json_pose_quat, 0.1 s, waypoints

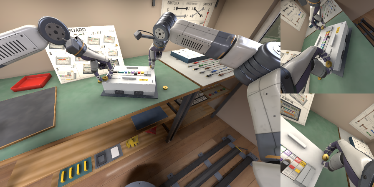R 660 -93 97, 0 0 -100, 100 2 0, 27, tips 15 25 125, 24 68 125, 6 68 125, -10 41 62, -22 40 56. L 534 154 97, -1 0 -100, -61 79 1, 27, tips 15 -26 124, 24 -68 125, 6 -68 125, -10 -40 64, -22 -40 55. Base. Head -2 41. Camera 134 -3 337, 75 -3 -66, -4 -100 0
{"right": {"position": [0.660, -0.093, 0.097], "rotation": [0.001, 0.699, 0.715, -0.002], "gripper": 0.027, "thumb": [0.015, 0.025, 0.125], "index": [0.024, 0.068, 0.125], "middle": [0.006, 0.068, 0.125], "ring": [-0.010, 0.041, 0.062], "little": [-0.022, 0.040, 0.056]}, "left": {"position": [0.534, 0.154, 0.097], "rotation": [0.002, 0.322, -0.947, -0.002], "gripper": 0.027, "thumb": [0.015, -0.026, 0.124], "index": [0.024, -0.068, 0.125], "middle": [0.006, -0.068, 0.125], "ring": [-0.010, -0.040, 0.064], "little": [-0.022, -0.040, 0.055]}, "base": [0.000, 0.000, 0.000], "head": [-0.036, 0.720]}

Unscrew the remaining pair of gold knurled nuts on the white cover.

{"right": {"position": [0.661, -0.093, 0.097], "rotation": [0.000, 0.893, 0.450, -0.002], "thumb": [0.016, 0.025, 0.125], "index": [0.024, 0.067, 0.125], "middle": [0.006, 0.067, 0.125], "ring": [-0.010, 0.041, 0.065], "little": [-0.022, 0.040, 0.058]}, "left": {"rotation": [0.003, 0.000, -1.000, -0.001], "gripper": 0.026, "middle": [0.007, -0.068, 0.125], "ring": [-0.010, -0.040, 0.066], "little": [-0.021, -0.039, 0.058]}, "head": [-0.024, 0.719]}
